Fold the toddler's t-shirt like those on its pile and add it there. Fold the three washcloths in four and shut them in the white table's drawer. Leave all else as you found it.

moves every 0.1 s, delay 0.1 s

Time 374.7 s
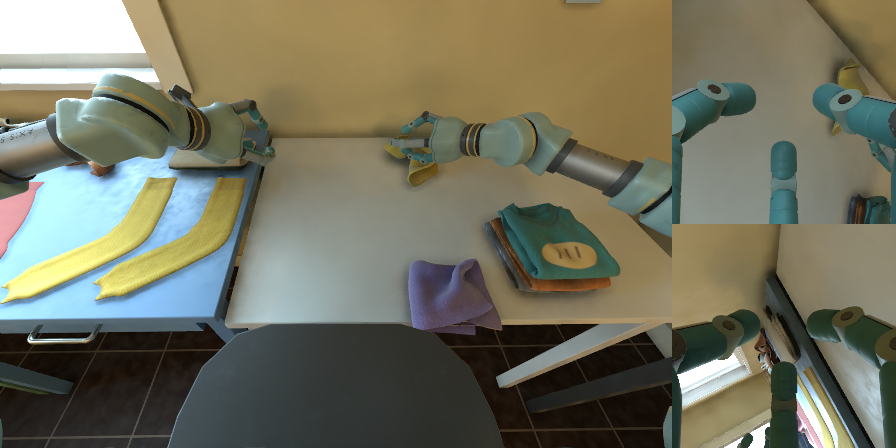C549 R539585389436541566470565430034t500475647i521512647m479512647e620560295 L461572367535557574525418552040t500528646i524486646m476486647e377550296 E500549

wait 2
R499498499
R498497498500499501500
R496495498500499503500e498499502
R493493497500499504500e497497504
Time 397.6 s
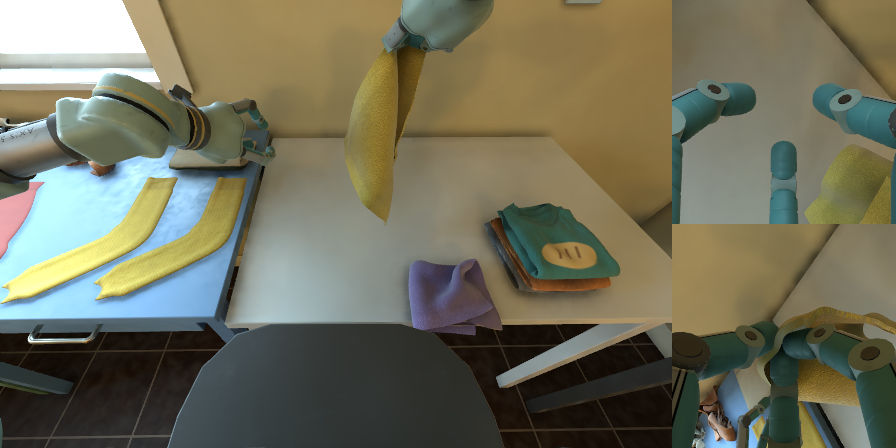C549 R524524355493553584504585447002t500489645i505506644m493504644e597497293 L461572367535557574525418552040t500528646i524486646m476486647e378550296 E500549

hold
hold
hold
hold
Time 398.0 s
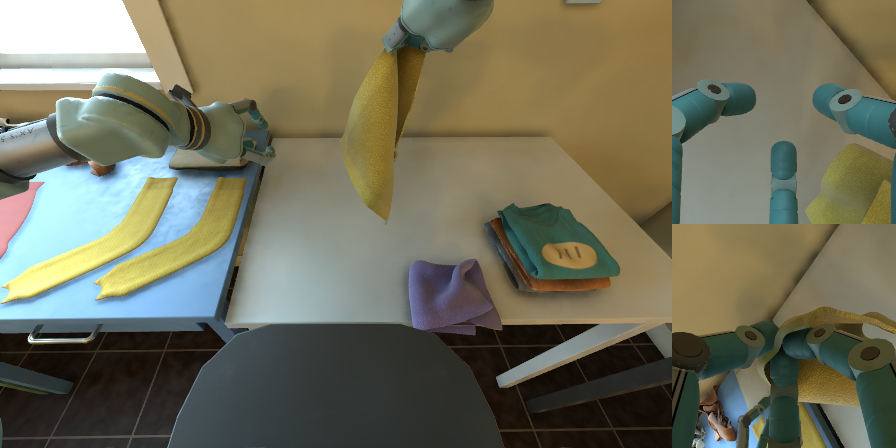C549 R524524355493553584504585447002t500489645i505506644m493504644e597497293 L461572367535557574525418552040t500528646i524486646m476486647e378550296 E500549

R501499498500498500500 L501498497499500499500t500504500i504497500m496498500
R501499498500496500500 L502498495498500497500t500508500i507496500m493496500
R502499498500494500500 L502497492496499495500
R502500498500492500500 L503497489494499493500
R503500498500489500500 L503497486492499491500
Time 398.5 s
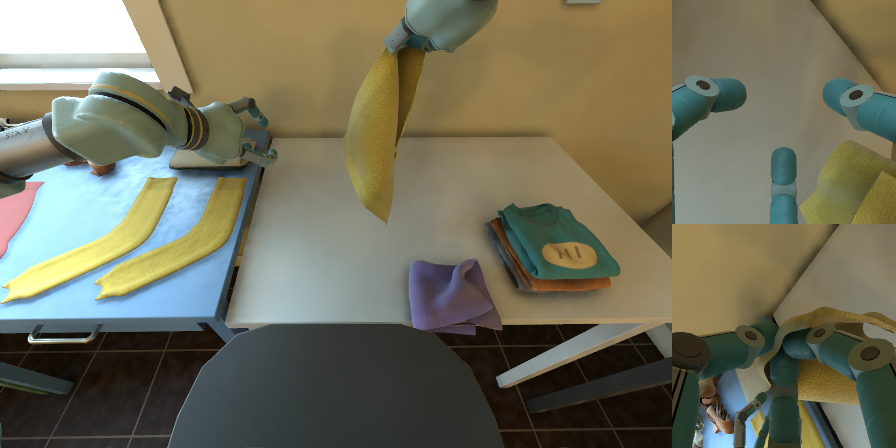C549 R524524355489553584506585447002t500489645i504506644m493504644e599499294 L462571366537558572521419554054t500535646i530483647m470482647e377549295 E500549

R504500498500488500500 L503497484491499489500
R504500499501487500500 L502497484490499488500
R503500499501487500500 L502497483490499488500
R503500498500486500500 L503497483490499488500
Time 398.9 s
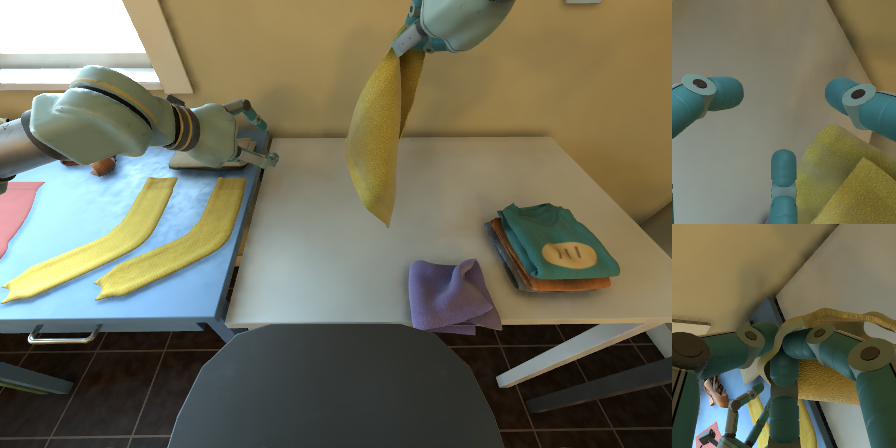C549 R525525354478553582514585449002t500489645i504506644m493504644e605505294 L463571361544561566510423563056t500536646i531482647m469482647e375549293 E500549

R503500498500486500500 L503497483490499488500
R504500498500486501500 L503497483490499488500
R504500499500487501500 L503497483490500489500
R503500498500487501500 L503497483490500489500
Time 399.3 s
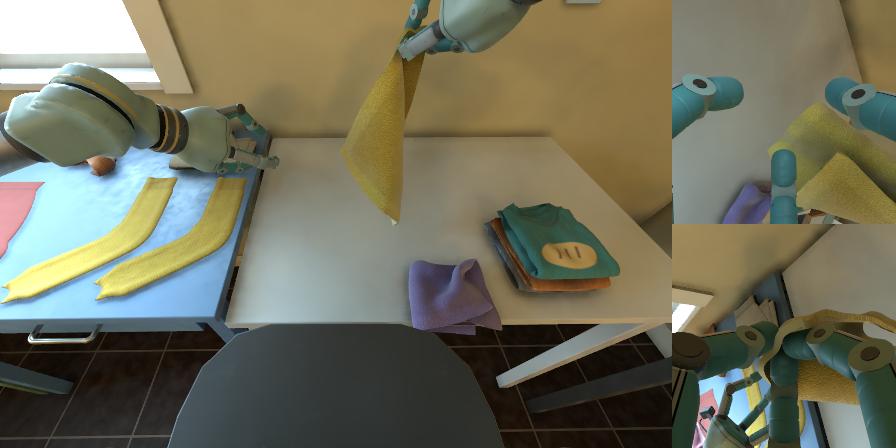C549 R525525354464553577522585452002t500489645i504506644m493504644e611513293 L464570355552561560499431572056t500536646i531482647m469482647e372549290 E500549

R503500498500486500500 L503497483490499488500
R503500498500486500500 L503497484490499488500
R503500499501486500500 L503497484490499488500
R503500499501487500500 L504496484490499488500
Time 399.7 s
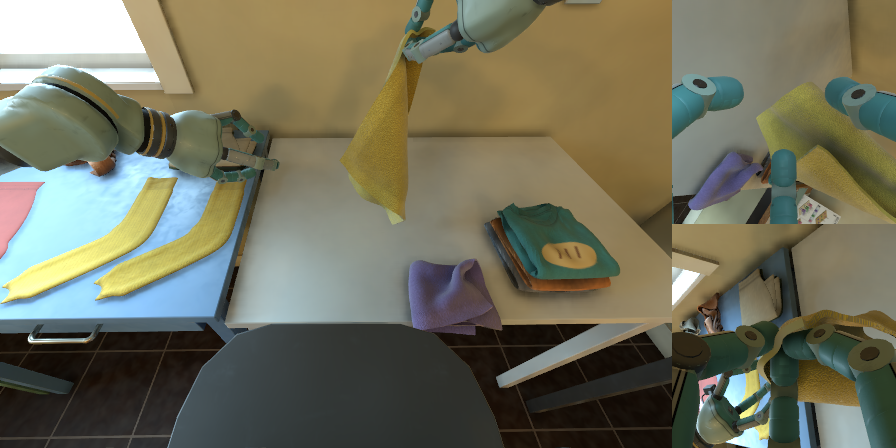C549 R526526354452553570529585456002t500489645i504506644m493504644e616519292 L465570349560560553489441580056t500536646i531482647m469482647e370550286 E500549

R503500498500487500500 L505496483490499488500
R503499498500486500500 L505496484490499489500
R503500498500485500500 L506497484491500489500
R503500498500484501500 L507496484491500489500
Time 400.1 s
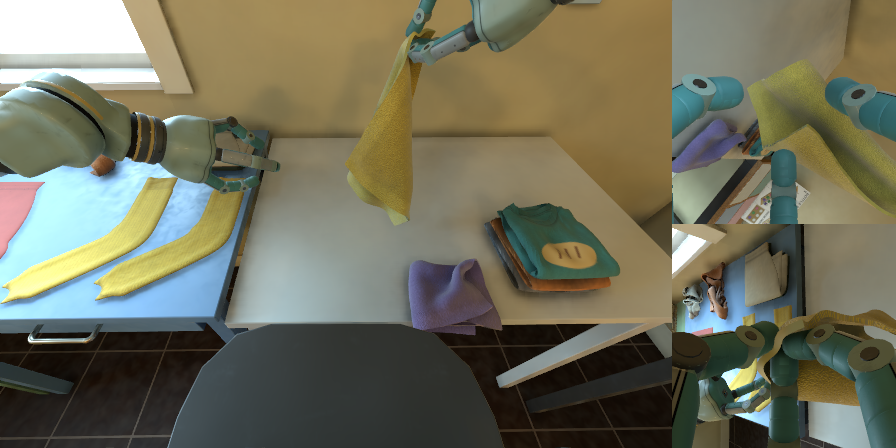C549 R527526353442553562536585461002t500489645i504506644m493504644e618524292 L467569344567557547481453586056t500536646i531482647m469482647e368551283 E500549

R503500498500484501500 L508496484491499489500
R503500498500485500500 L509495484491499489500
R503500498500485500500 L510495484491499489500
R503500498501485500500 L510495484491500490500
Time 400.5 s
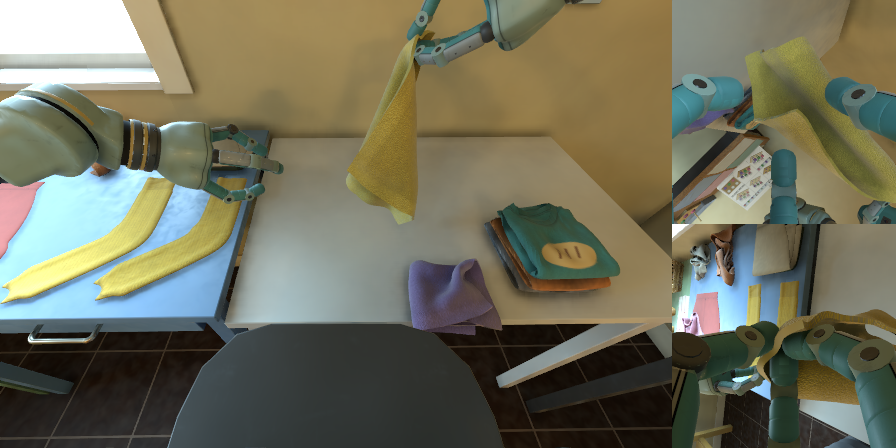C549 R527527353431553550543585468002t500489645i504506644m493504644e620530292 L469568339574553541474465590056t500536646i531482647m469482647e366552281 E500549

R503500497500484500500 L510495484490499490500
R503500497500484500500 L511495484490499489500
R503500497500484500500e492514512 L511495484491499489500
R502501498500484500500e489517515 L511495484491500489500
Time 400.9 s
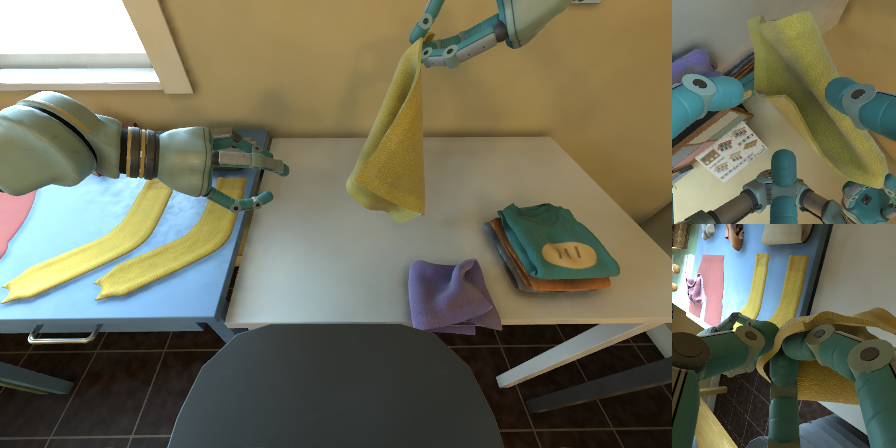C549 R528527352423553536548585477002t500489645i504506643m493504644e620534294 L473566333580548536470480593056t500536646i531482647m469482647e366553280 E500549

R502500498500485500500e487519517 L511495484491500489500
R502500498500486500500e485520518 L510495485492500490500
R502500498500488500500e484518518 L509495487493499491500
R501500498500490500500e485516516 L507497489494499493500
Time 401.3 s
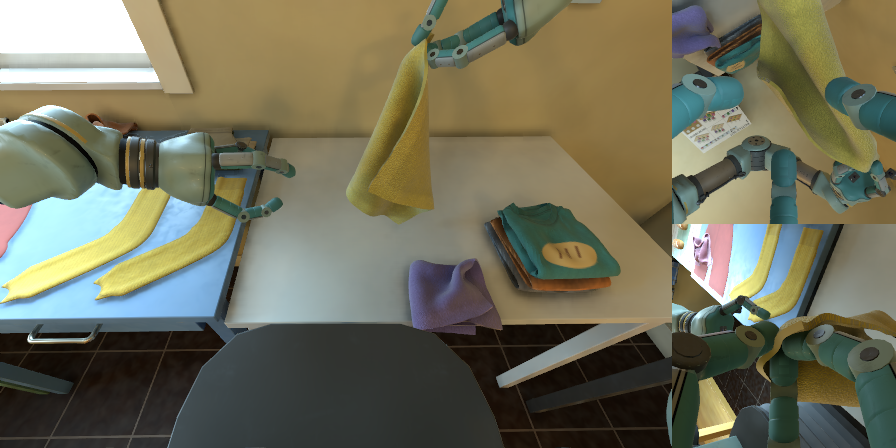C549 R529527351418553522551585486002t500489645i504506643m493504644e616539299 L477564328585541532468493594056t500536646i531482647m469482647e365554279 E500549

R501500498500493500500 L505497491495500495500
R501499498500496500500
R501500498500498500500 L502499497499500499500
L501499498
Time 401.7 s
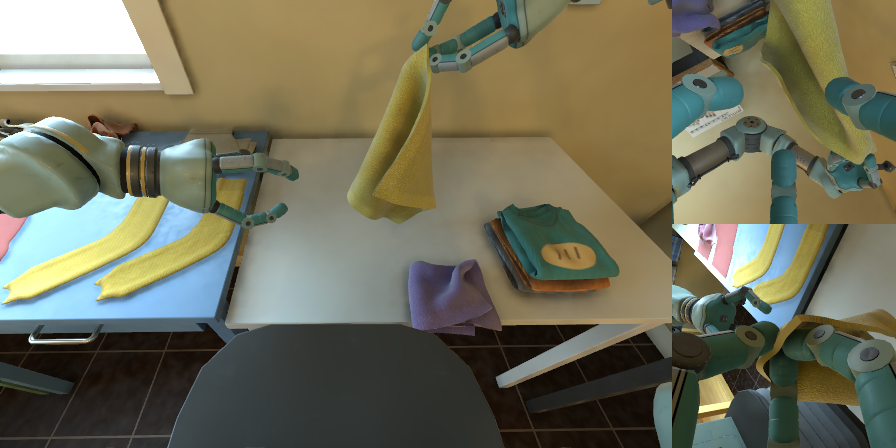C549 R529528351417553515552585490002t500489645i504506643m493504644e613544302 L478564326587538530467500594056t500536646i531482647m469482647e365556278 E500549

R500498499
hold
R500498499
hold
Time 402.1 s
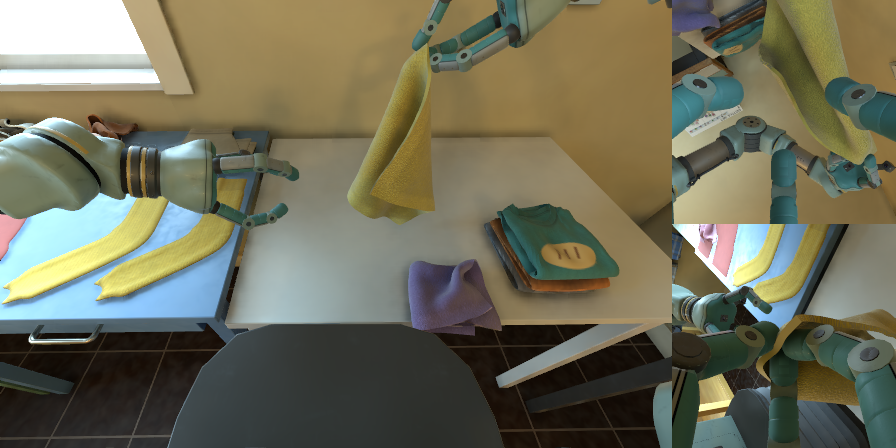C549 R529528351416553515552585490002t500489645i504506643m493504644e612544303 L478565326587538531467500594056t500536646i531482647m469482647e365556278 E500549

hold
hold
hold
hold
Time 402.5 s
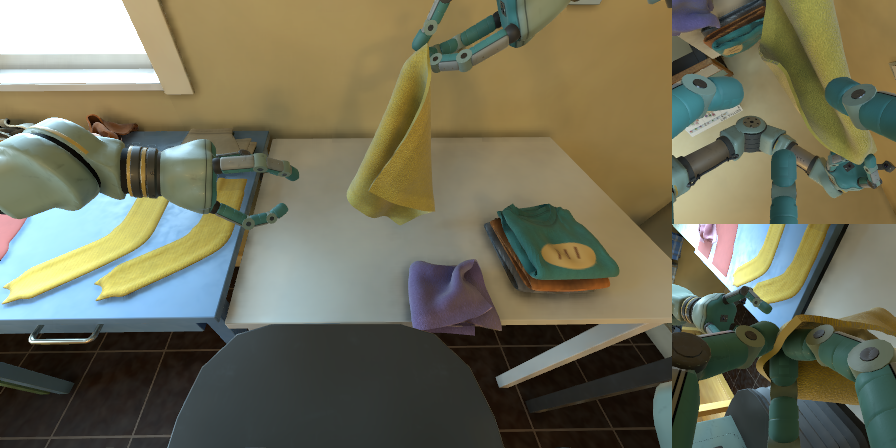C549 R529528351416553515552585490002t500489645i504506643m493504644e612544303 L478564326587538531467500594056t500536646i531482647m469482647e365556278 E500549

hold
hold
hold
hold
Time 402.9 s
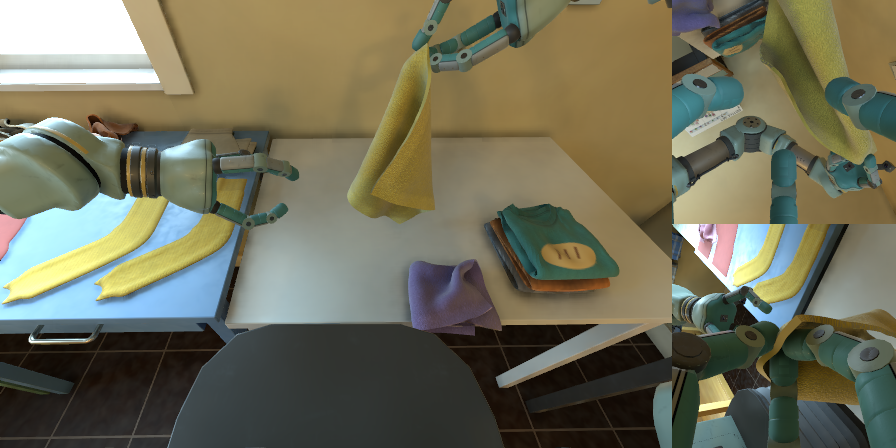C549 R529528351416553515552585490002t500489645i504506643m493504644e612544303 L478564326587538531467500594056t500536646i531482647m469482647e365556278 E500549

hold
hold
hold
hold
hold
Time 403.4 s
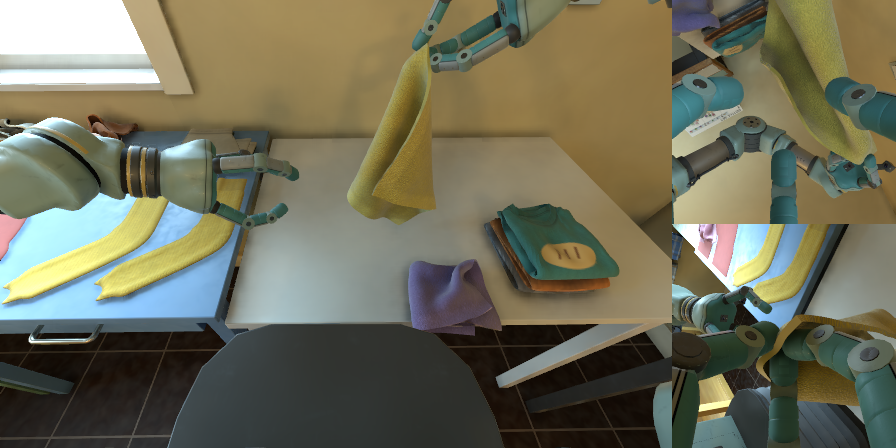C549 R529528351416553515552585490002t500489645i504506643m493504644e612544303 L478564326587538531467500594056t500536646i531482647m469482647e365556278 E500549

hold
hold
hold
hold
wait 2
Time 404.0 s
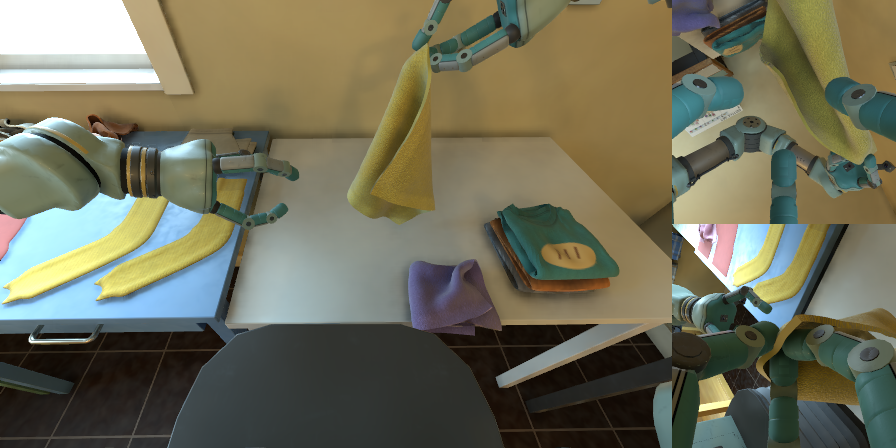C549 R529528351416553515552585490002t500489645i504506643m493504644e612544303 L478564326587538531467500594056t500536646i531482647m469482647e365556278 E500549

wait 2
L505499500i499500500m501501500
L511499501499501500500t500496500i495503499m505503499
L520499503t500497500i497502500m503502500
L528499504498502500500t500498500i497502500m503502500
L535500506497503500500t500495499i493504498m507504498
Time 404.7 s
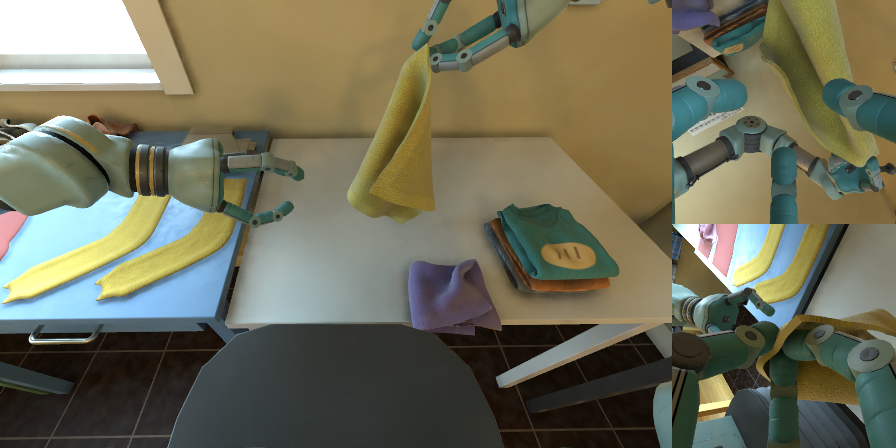C549 R529528351416553515552585490002t500489645i504506643m493504644e613544303 L481565327588538530468501595050t500534646i528484646m472484646e367556282 E500549

L540500506496503501500t500499500i498501500m502501500
L541500506496503501500t500495499i495503498m505503498
L539500505496503501500t500501501i503498501m497498501
L535500504497503500500
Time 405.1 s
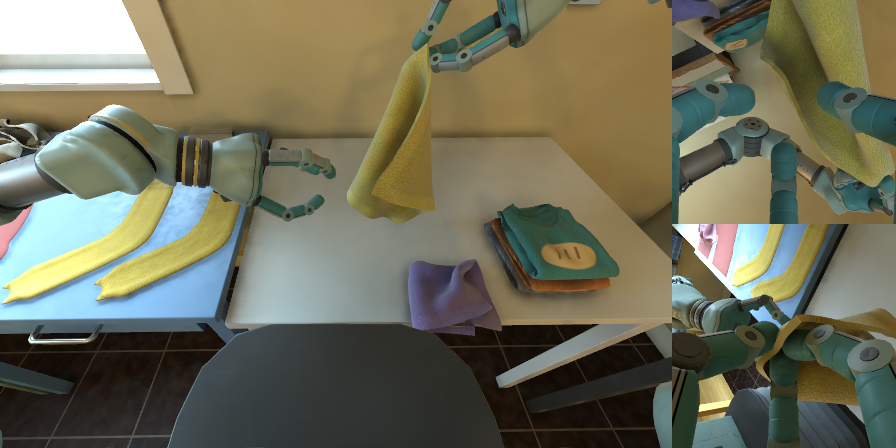C549 R529528351416553515552585490002t500489645i504506643m493504644e612544303 L494565329588540525471505596042t500531646i525486646m476486646e377556294 E500549

L531501503497502500500
L527502501
L524503500
L521505500
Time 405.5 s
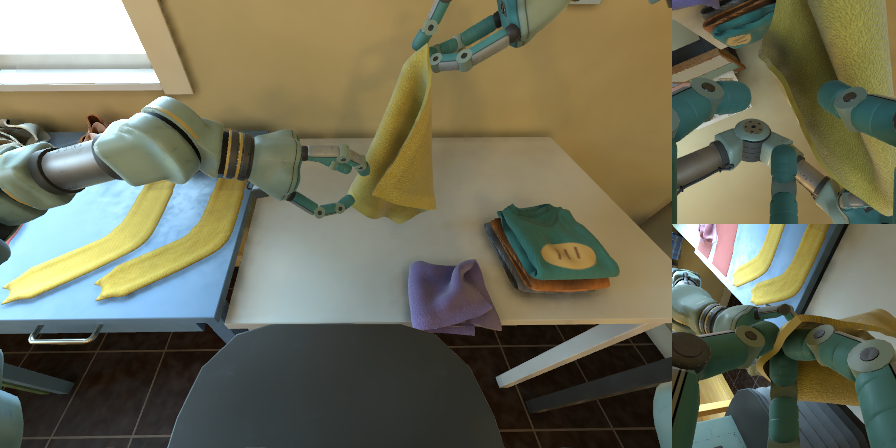C549 R529528351416553515552585490002t500489645i504506643m493504644e612544302 L505566330589541521474508596047t500532647i527484646m473484646e386556304 E500549

L520506500m499500500
L518507500
L518507499
L516506499
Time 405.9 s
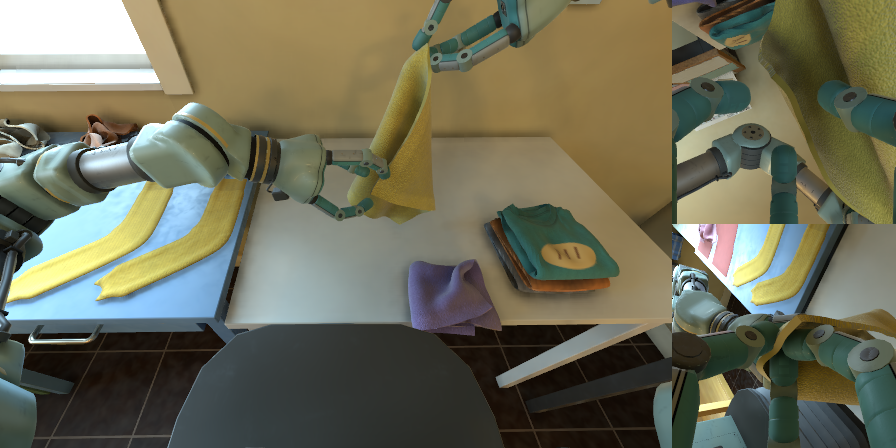C549 R529528351416553515552585490002t500489645i504506643m493504644e612544302 L513568331589541521474509596047t500532647i527484646m473484646e393559308 E500549

L515505499
L512504499
L509502499
hold
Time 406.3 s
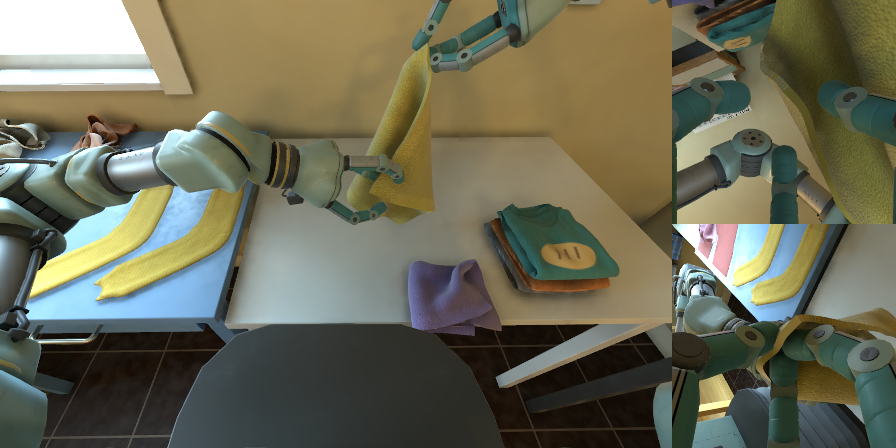C549 R529528351416553515552585490002t500489645i504506643m493504644e612544302 L518570331589541521473508596047t500532647i527484646m472484646e398561311 E500549

L501499499
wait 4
L499499498
hold
hold
L499499499t500498500i498501500m502501500
Lt500493498i493504498m507504498
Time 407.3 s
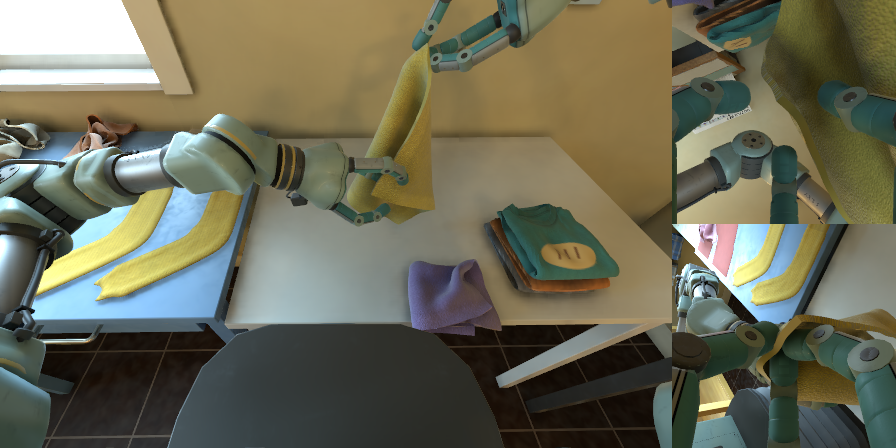C549 R529528351416553515552585490002t500489645i504506643m493504644e612544302 L519571331589541521473508596047t500532647i527484646m472484646e399561312 E500549

Lt500498499i498501499m502501499
Lt500493498i492504498m508504498
Lt500501501i501499501m499499501
Lt500497499i496502499m504502499
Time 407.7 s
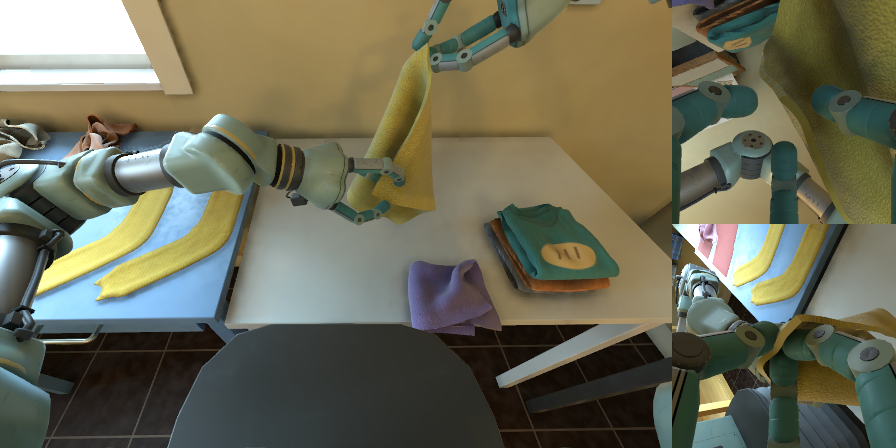C549 R529528351416553515552585490002t500489645i504506643m493504644e612544302 L519571331589541521473508596035t500526645i522487645m478487645e399561312 E500549

Lt500503501i503499501m498499501
Lt500497499i496503499m505503499
Lt500500501i500500501m500500501
L499499500t500499500i498501500m502501500
Lt500494498i493504497m507504497
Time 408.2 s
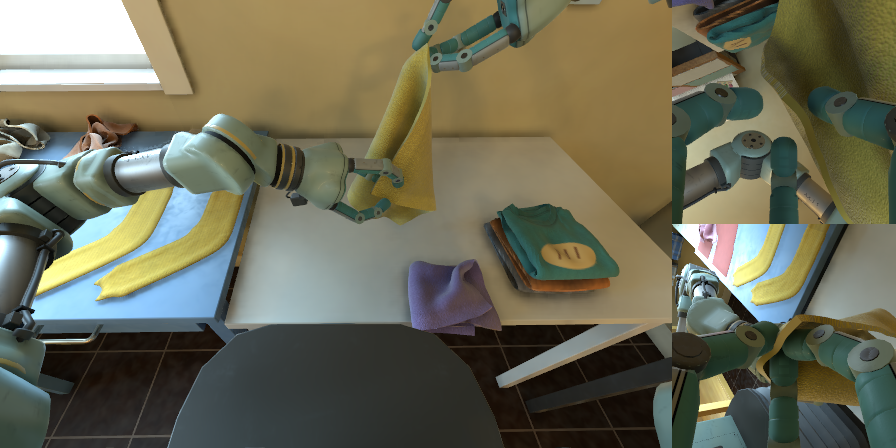C549 R529528351416553515552585490002t500489645i504506643m493504644e612544302 L519571331589541521473508596032t500525646i520488645m480488645e399561312 E500549

Lt500499500i499500500m501500500
Lt500496499i495503498m506503498
Lt500502501i502499501m498499501
Lt500497499i497502499m504502499
Lt500502501i503498502m497499502
Lt500497499i497502499m503502499
Lt500501501i502499502m497498502
Lt500499500i499501500m502501500
Lt500495498i493504497m507504497
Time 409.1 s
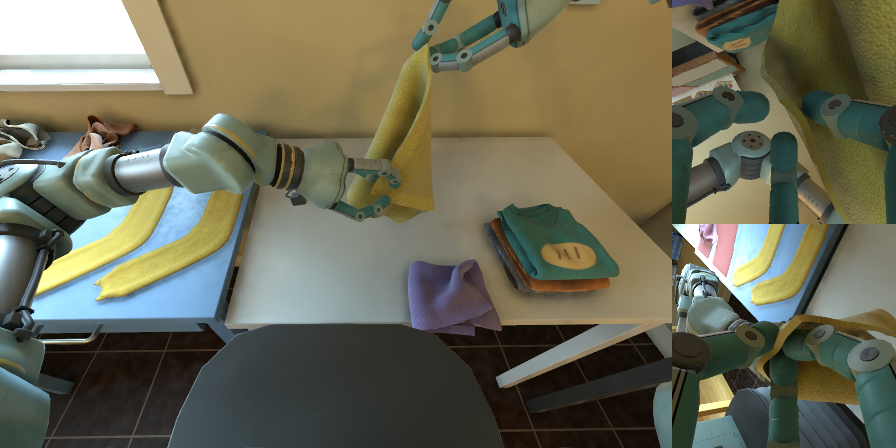C549 R529528351416553515552585490002t500489645i504506643m493504644e612544302 L519571331589541521473508596024t500521645i517490645m484490645e398561312 E500549

Lt500501500i500500501m500500501
Lt500497499i495503498m504503498
Lt500505502i505497502m496498502
Lt500499500i498501499m502501499
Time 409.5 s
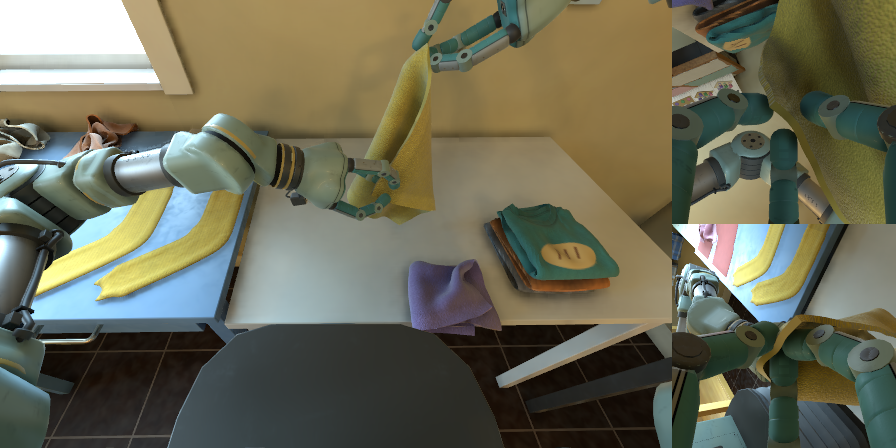C549 R529528351416553515552585490002t500489645i504506643m493504644e612544302 L519571331589541521473508596017t500519644i513492644m487493644e398561312 E500549

Lt500501502i503498502m496498502
Lt500499500i499500500m501500500
Lt500495498i493504497m507504497
Lt500500501i501500501m499500501
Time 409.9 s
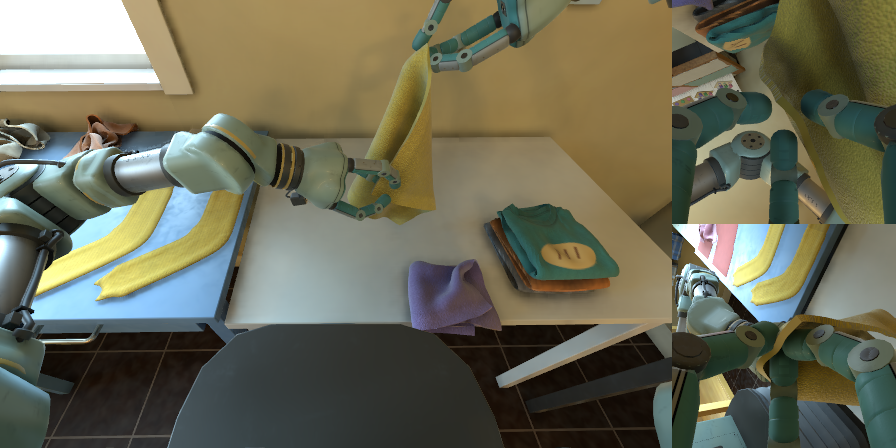C549 R529528351416553515552585490002t500489645i504506643m493504644e612544302 L519571331589541521473508596020t500520646i515491645m486492645e398561312 E500549

Lt500497499i498501499m502501499
Lt500501502i503498503m496498503
Lt500499500i500500501m501500500
Lt500495498i494504497m507504497
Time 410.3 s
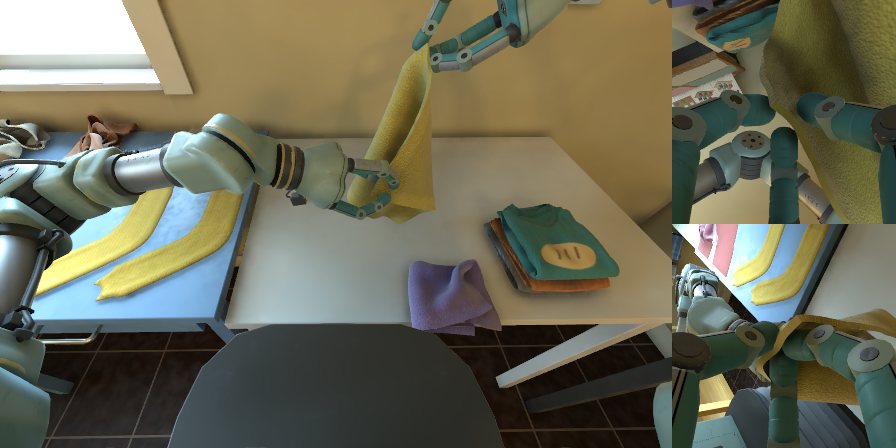C549 R529528351416553515552585490002t500489645i504506643m493504644e612544302 L519571331589541521473508596017t500518646i513492645m487493645e398561312 E500549

Lt500499500i499500500m500500501
Lt500496499i495503498m504503498
Lt500493497i491505495m508505495
Lt500490495i488507493m512507492
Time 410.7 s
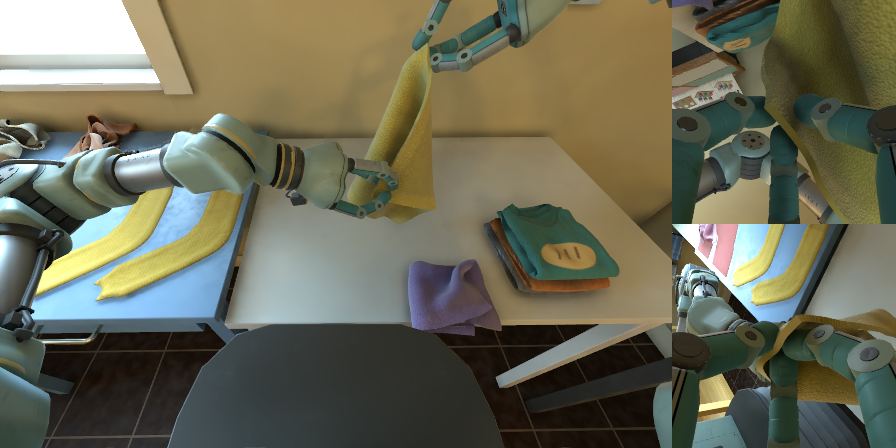C549 R529528351416553515552585490002t500489645i504506643m493504644e612544302 L519571331589541521473508596009t500515645i510494644m490495644e398561312 E500549

Lt500491496m510506494
L499498500i490506494
hold
hold
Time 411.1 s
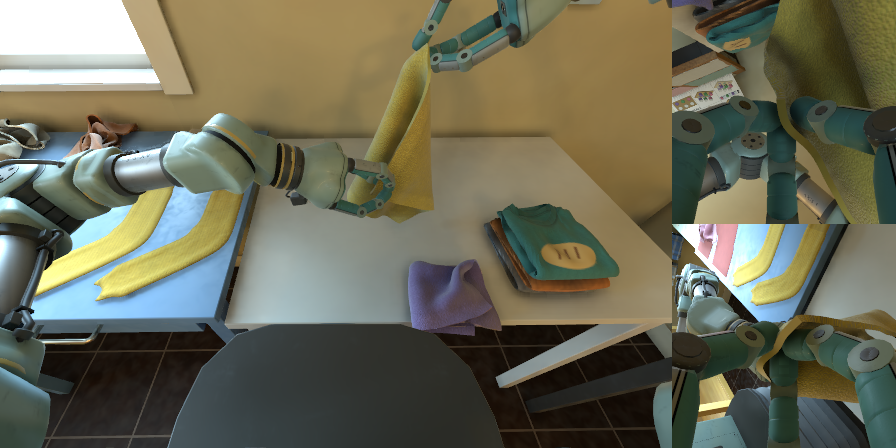C549 R529528351416553515552585490002t500489645i504506643m493504644e612544302 L519571331589541521473508596002t500513644i507495643m496496642e398561312 E500549

L500499500
hold
L500499499
hold
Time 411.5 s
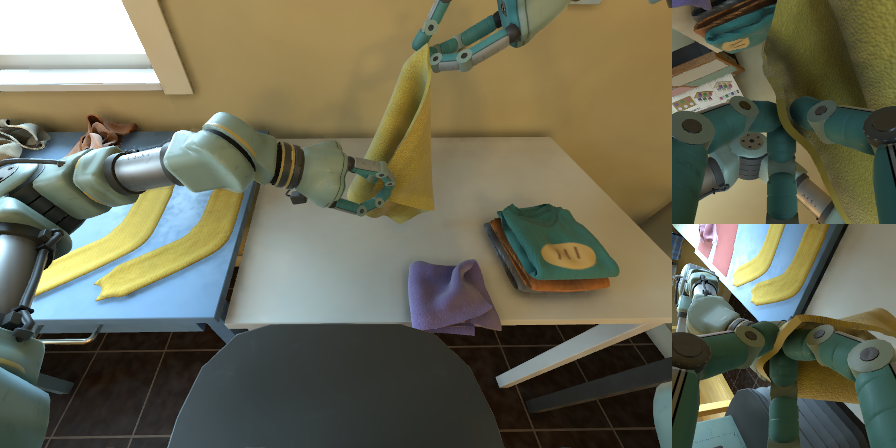C549 R529528351416553515552585490002t500489645i504506643m493504644e612544302 L519571332589541521473508596002t500513644i507495643m496496642e398561312 E500549

hold
hold
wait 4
R498499498500502500500e497505503 L496497499502499502500
R497500498500505500500e497509503 L492496500503499504500
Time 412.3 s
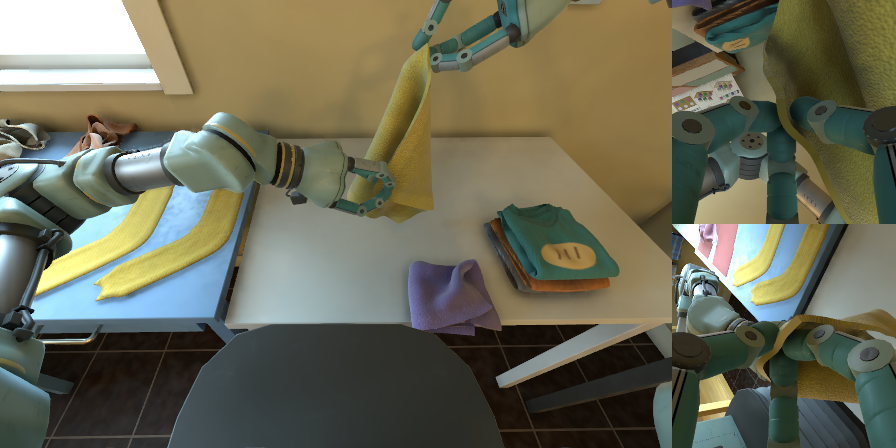C549 R529528351416553515552585490002t500489645i504506643m493504644e612544302 L519571332589541521473508596002t500513644i507495643m496496642e398561312 E500549

R496502498500509500500e496512504 L485493502505498507500
R495503497500512499500e498513502 L480492504506498510500e489472495
R494504497500515499500e500512501 L475489505508497513500
R493504496500517500500e500507500 L472487505510497515500t500491496
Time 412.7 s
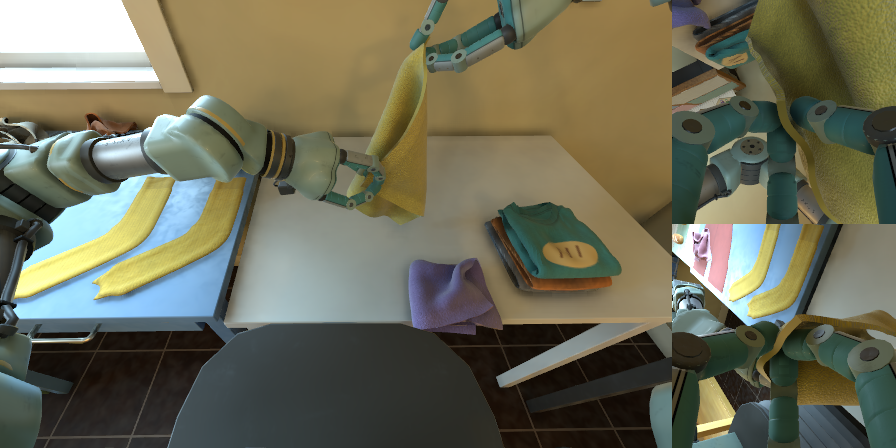C549 R528528351419553524551585484002t500489645i504506643m493504644e612546303 L514568333584547526471500596002t500513644i507495643m496496642e396555311 E500549

R493505496500518500500e504504497 L469487505510496516500
R493506497499519500500 L469489505510496516500
R493504497499519499500 L469486507510496516500i490507494m507506496
R492506497499519499500 L470488506510496517500
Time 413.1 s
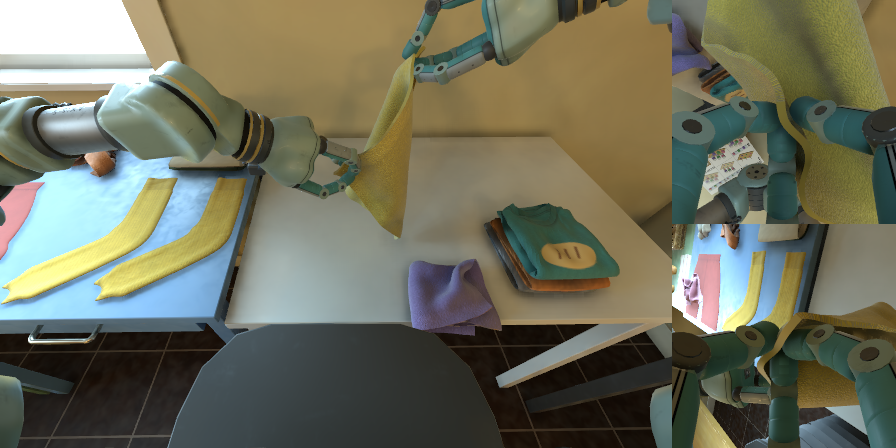C549 R526531350426554541546584473002t500489645i504506644m493504644e613548302 L503565336573558536468483593002t500513645i507495643m496496642e391543308 E500549

R492506497500519499500 L471487506510496517500
R492506497500519500500 L472487506511496517500t500490495
R493506497500519500500 L474487507511496516500
R493506497499519499500t500511495 L475487507511496516500i490507494
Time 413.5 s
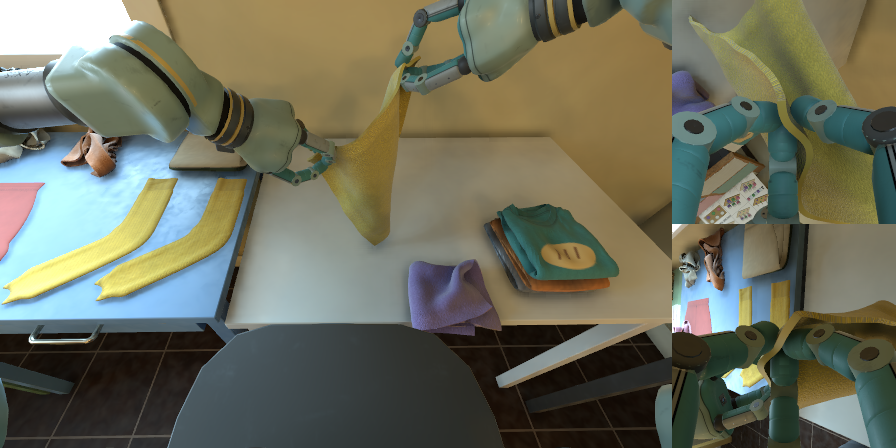C549 R524534350438555556540584463002t500489645i504505644m493504644e614545301 L493562339559566546469465589002t500513645i506495643m496497642e389533304 E500549

R493507497499519499500 L477487507510496516500m508505495
R493507497499519499500i490491493 L478487506510496517500
R494508497499519500500m511493493 L480488506510496517500
R494508497499519500500 L481487506511496517500
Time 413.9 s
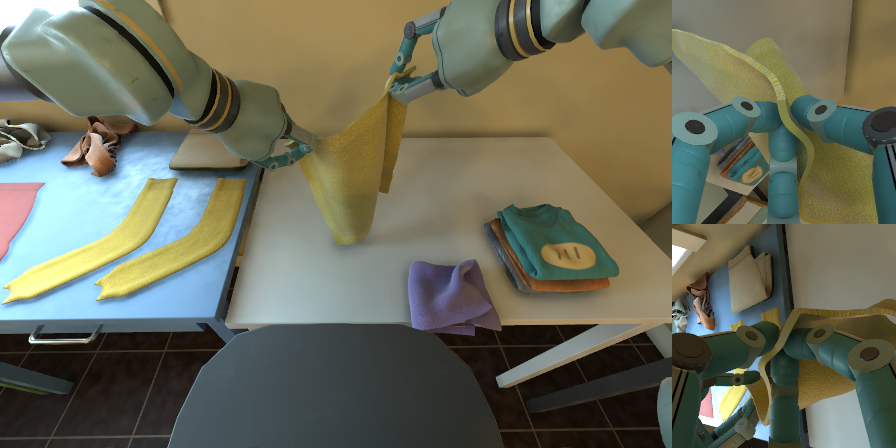C549 R522537350452556568531583454002t500489645i504506644m493505644e611539303 L484558342544569557474449582002t500514645i506495643m496497642e389524301 E500549

R494509497499520500500 L482487506510496516500m508505495
R494509497500520499500m512492492 L483487506510496516500
R494509497500519499500 L483487506510496516500
R494509497500519499500 L483488506511496517500
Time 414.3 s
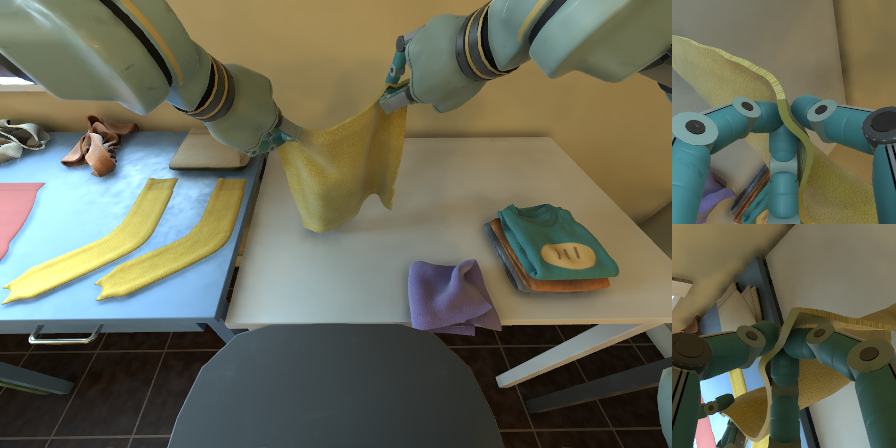C549 R520541350469556577520583447002t500489645i504506644m493505644e605531306 L477554345527569567481435574002t500514645i506495643m495497642e391516299 E500549

R495510498499519500500 L484487506511496517500
R495510498499519500500 L484487506511496516500
R495509498499518500500 L486488506510496515500
R496507498500516499500 L487490505508497513500
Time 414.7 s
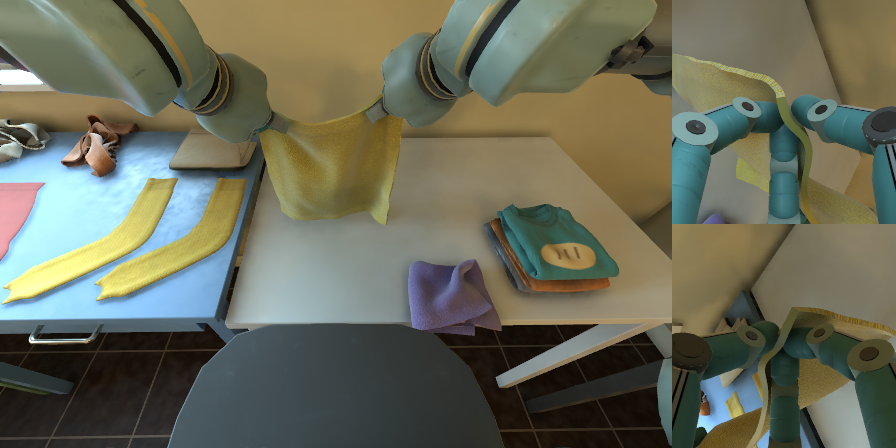C549 R519545350487557581508582443002t500489645i505506644m494505644e597521308 L471550348511563577492424564002t500514645i506495643m495497642e395509298 E500549

R497505498500513499500 L490492504507497511500
R498503498500509500500 L492493503505498508500
R498502498500505500500
hold
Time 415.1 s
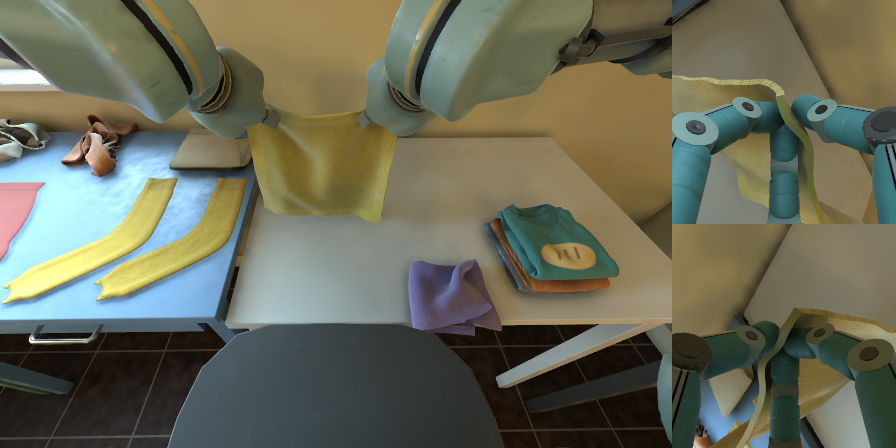C549 R518547350499557582500582443002t500489645i505506644m494505644e589512309 L468547350501558582500418558002t500514645i506496643m495497642e398504297 E500549

R500499499500501500500
hold
hold
R500499498
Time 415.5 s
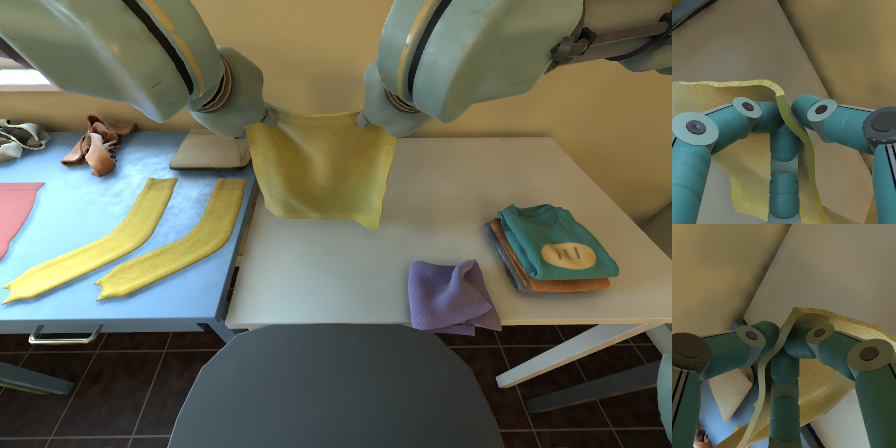C549 R518547350501557582500582443002t500489645i505506644m494505644e587511308 L467547350501558582500418558002t500514645i506496643m495497642e398504297 E500549

hold
hold
hold
hold
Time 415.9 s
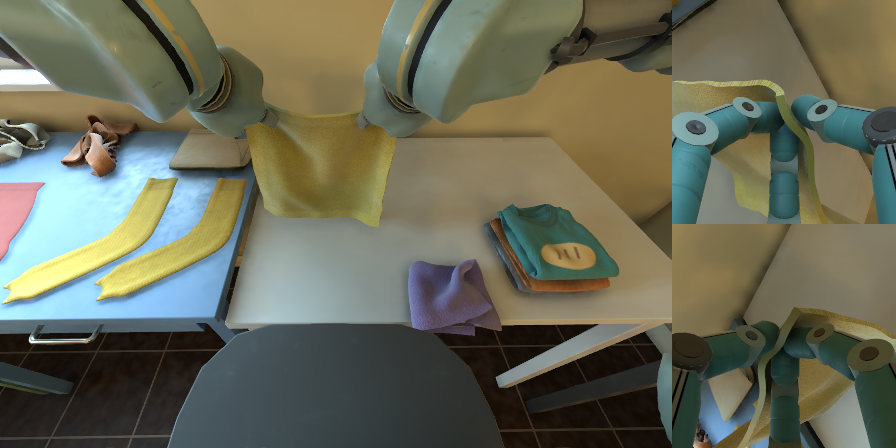C549 R518547350501557582500582443002t500489645i505506644m494505644e587511308 L467547350501558582500418558002t500514645i506496643m495497642e398504297 E500549

hold
hold
hold
hold
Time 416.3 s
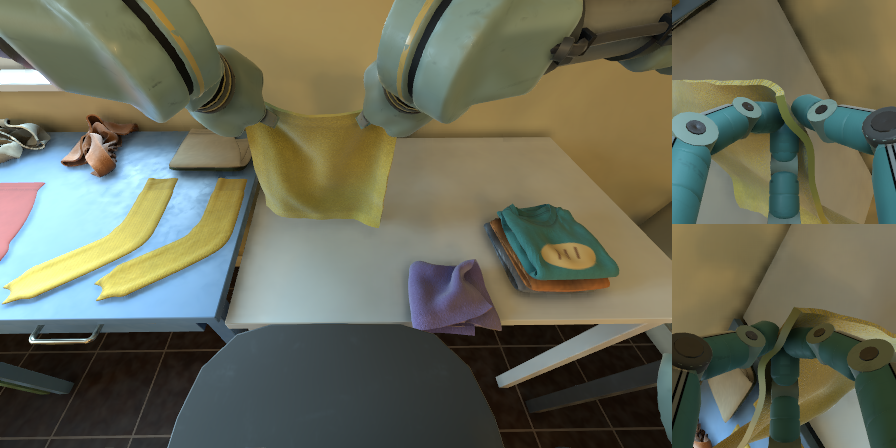C549 R518547350501557582500582443002t500489645i505506644m494505644e587511308 L467547350501558582500418558002t500514645i506496643m495497642e398504297 E500549

hold
hold
hold
hold
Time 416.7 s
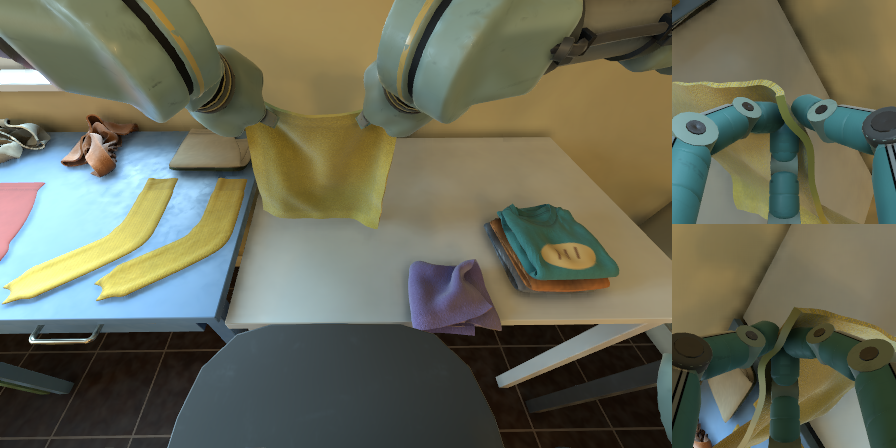C549 R518547350501557582500582443002t500489645i505506644m494505644e587511308 L467547350501558582500418558002t500514645i506496643m495497642e398504297 E500549

hold
hold
hold
hold
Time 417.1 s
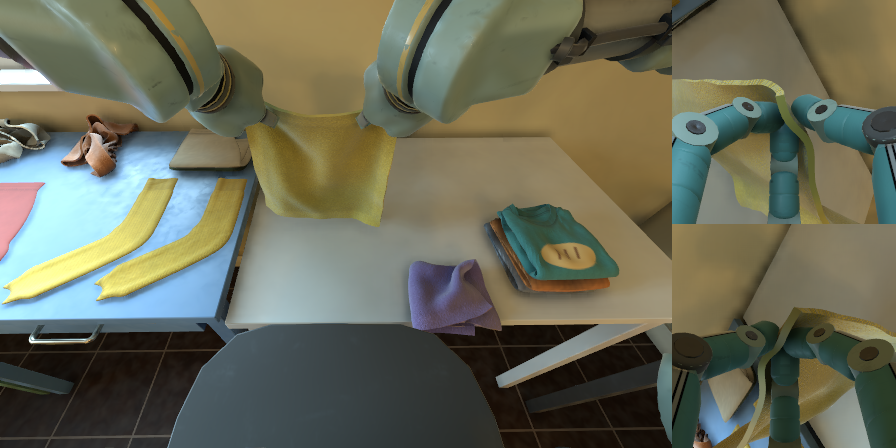C549 R518547350501557582500582443002t500489645i505506644m494505644e587511308 L467547350501558582500418558002t500514645i506496643m495497642e398504297 E500549

hold
hold
hold
hold
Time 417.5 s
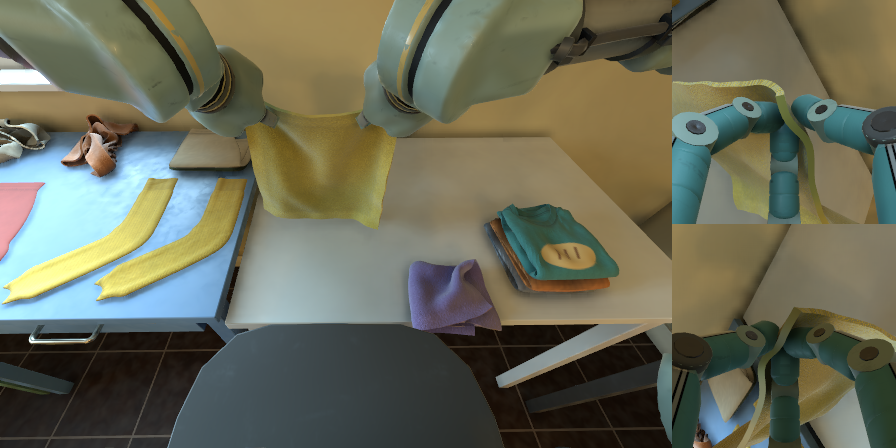C549 R518547350501557582500582443002t500489645i505506644m494505644e587511308 L467547350501558582500418558002t500514645i506496643m495497642e398504297 E500549

hold
hold
hold
hold
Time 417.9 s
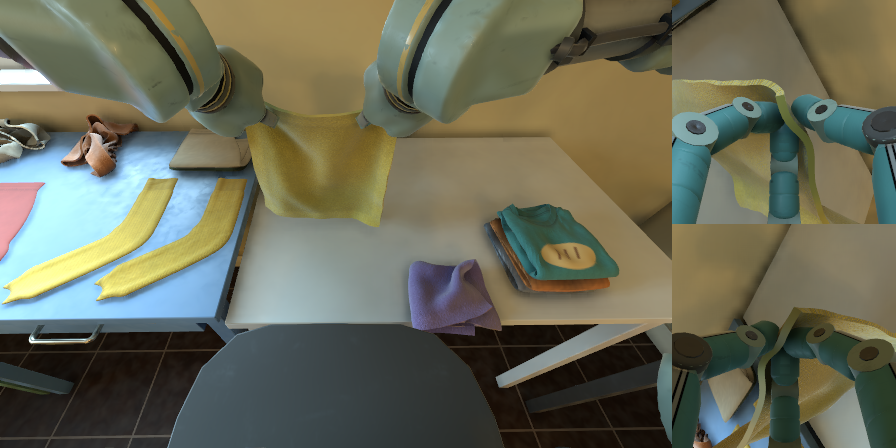C549 R518547350501557582500582443002t500489645i505506644m494505644e587511308 L467547350501558582500418558002t500514645i506496643m495497642e398504297 E500549

hold
hold
hold
hold
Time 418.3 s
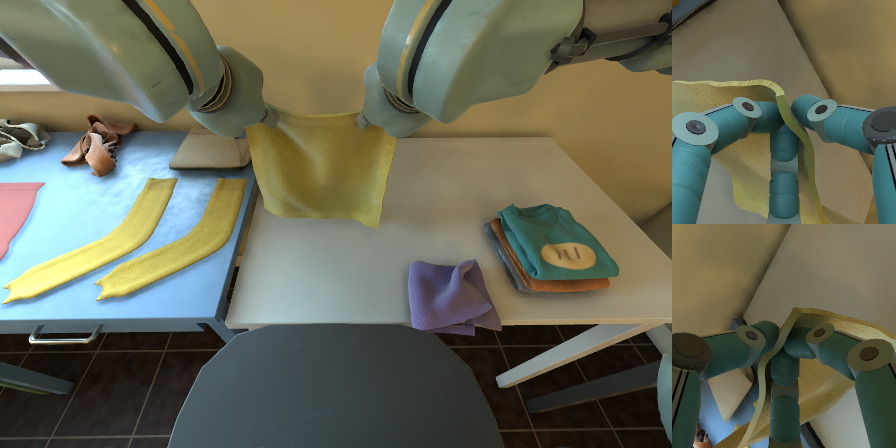C549 R518547350501557582500582443002t500489645i505506644m494505644e587511308 L467547350501558582500418558002t500514645i506496643m495497642e398504297 E500549

hold
hold
hold
hold
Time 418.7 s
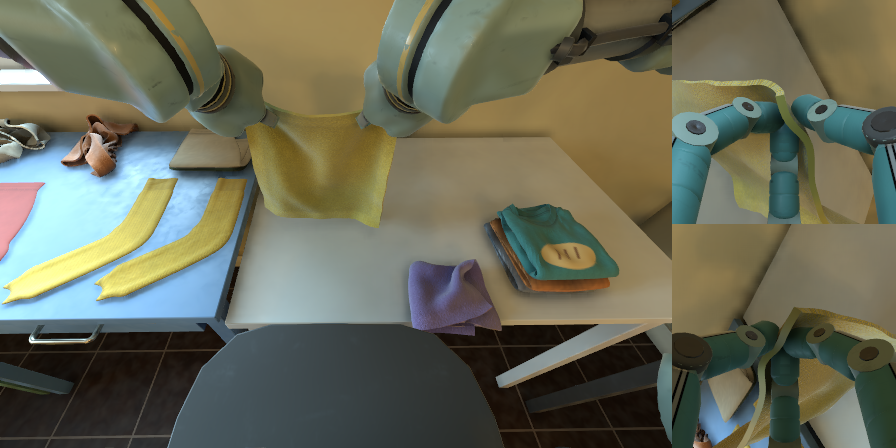C549 R518547350501557582500582443002t500489645i505506644m494505644e587511308 L467547350501558582500418558002t500514645i506496643m495497642e398504297 E500549

hold
B499500500
B492501500
B480502500
B466504499
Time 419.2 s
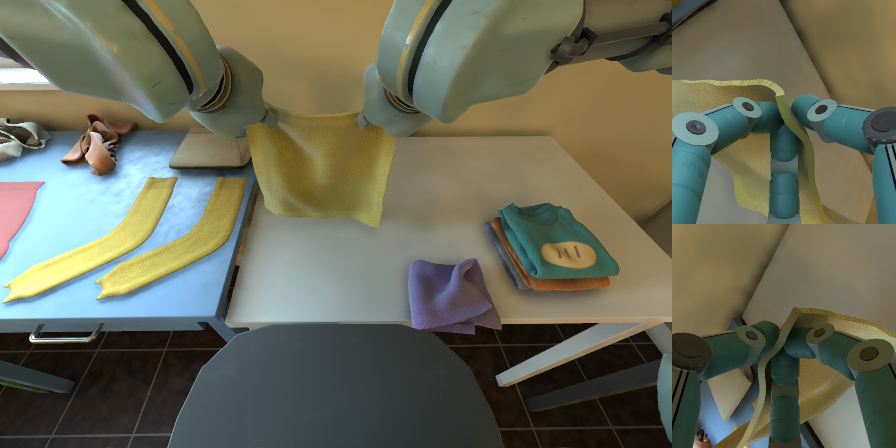C549 R518548349500558582499582442002t500489645i505506644m494505644e587511307 L467548349501558581500419558002t500514645i506496643m495497642e398504296 E500549

B454505498
B445506498
B439506498
B436507498
